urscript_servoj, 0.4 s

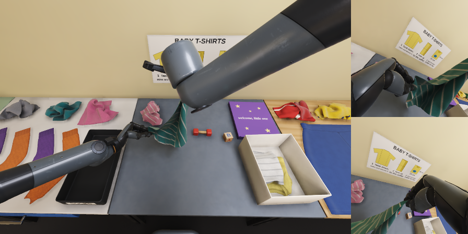R joints 142 45 -128 129 76 -61 137, 535 -44 407, 16 1 -99, 88 -46 14, 0, tips 14 44 122, 24 50 125, 6 52 126, -13 48 121. L joints 16 69 -50 117 119 8 17, 517 118 196, 15 -93 -32, -99 -16 -1, 0, tips 15 -41 123, 24 -49 124, 6 -49 125, -13 -48 121. Torso joints 766. Base. Head 0 49. Camera 129 0 738, 66 0 -75, 0 -100 0
servoj([2.4767, 0.7860, -2.2377, 2.2560, 1.3314, -1.0677, 2.3842]) # right
rq_move(255) # right
set_thumb([0.014, 0.044, 0.122]) # right
set_index([0.024, 0.050, 0.125]) # right
set_middle([0.006, 0.052, 0.126]) # right
set_ring([-0.013, 0.048, 0.121]) # right
servoj([0.2738, 1.2072, -0.8681, 2.0479, 2.0736, 0.1329, 0.2928]) # left
rq_move(255) # left
set_thumb([0.015, -0.041, 0.123]) # left
set_index([0.024, -0.049, 0.124]) # left
set_middle([0.006, -0.049, 0.125]) # left
set_ring([-0.013, -0.048, 0.121]) # left
set_torso([0.766])
set_base([0.000, 0.000, 0.0000])
set_head([0.0016, 0.8495])

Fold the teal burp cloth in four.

servoj([2.3736, 0.9357, -2.2422, 2.3583, 1.0519, -1.0523, 2.3324]) # right
set_thumb([0.022, 0.074, 0.107]) # right
set_index([0.022, 0.028, 0.114]) # right
set_middle([0.006, 0.038, 0.119]) # right
servoj([0.0556, 0.9554, -0.4091, 1.9056, 1.9540, -0.4712, 0.1964]) # left
set_thumb([0.022, -0.074, 0.107]) # left
set_index([0.022, -0.028, 0.114]) # left
set_middle([0.006, -0.038, 0.119]) # left
set_base([0.000, 0.000, -0.0002])
set_head([0.0004, 0.8499])
